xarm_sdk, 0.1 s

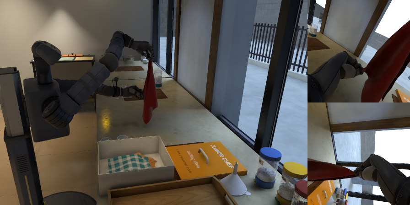R 630 -37 451, 25 -71 -66, 97 17 17, 0, tips 13 46 125, 22 51 126, 4 51 126, -12 47 122, -28 49 109. L 619 37 205, 60 -72 -36, -80 -56 -23, 0, tips 16 -43 126, 22 -55 127, 4 -47 126, -13 -47 122, -28 -48 110. Base. Camera -28 -1275 707, 45 82 -35, 88 -48 1
right.set_servo_cartesian([630.0, -36.7, 451.1, 165.3, 47.0, 89.3])
right.set_gripper_position(0)
right.move_thumb(12.8, 45.9, 124.6)
right.move_index(22.1, 50.7, 125.7)
right.move_middle(3.7, 51.1, 126.4)
right.move_ring(-12.4, 46.8, 122.0)
right.move_little(-27.8, 49.0, 109.5)
left.set_servo_cartesian([618.9, 36.6, 204.6, -146.9, -64.9, -85.8])
left.set_gripper_position(0)
left.move_thumb(16.1, -43.4, 125.6)
left.move_index(21.6, -54.6, 126.7)
left.move_middle(3.9, -46.8, 125.9)
left.move_ring(-13.0, -47.0, 121.6)
left.move_little(-27.9, -48.4, 109.6)
base.move(0.0, 0.0, 0.0)

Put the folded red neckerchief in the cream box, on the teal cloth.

right.set_servo_cartesian([629.8, -36.5, 451.1, 165.3, 47.0, 89.3])
right.move_thumb(16.2, 63.2, 118.2)
right.move_index(20.5, 41.9, 121.8)
right.move_middle(4.5, 43.8, 122.6)
right.move_little(-27.6, 49.5, 109.4)
left.move_thumb(16.5, -62.7, 118.4)
left.move_index(20.3, -42.8, 122.3)
left.move_middle(4.4, -42.7, 123.7)
left.move_ring(-12.9, -47.7, 121.6)
left.move_little(-27.7, -49.2, 109.5)
